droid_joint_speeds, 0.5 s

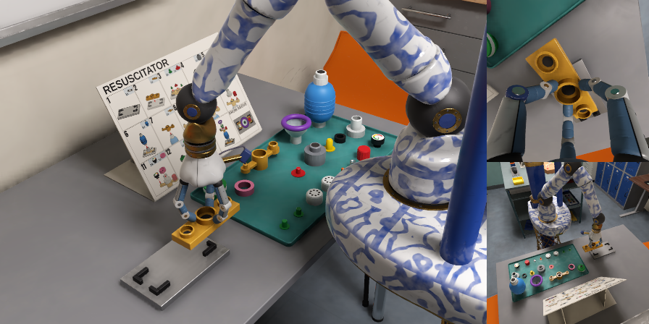R joints -38 35 -4 112 5 33 -89, 414 241 103, 0 0 -100, -49 87 0, 38, tips 0 -25 145, 24 14 146, -25 15 146. Torso joints 522. Base. Camera -248 896 833, 54 -64 -55, -78 -63 -3

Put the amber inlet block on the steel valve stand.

[-0.25, 0.29, -0.03, -0.46, 0.04, 0.16, 0.22, 0.83, 0.000, 0.000, 0.000, 0.000, 0.000, 0.000, 0.000, 0.000, 0.000, 0.000, 0.000, 0.000, 0.000]
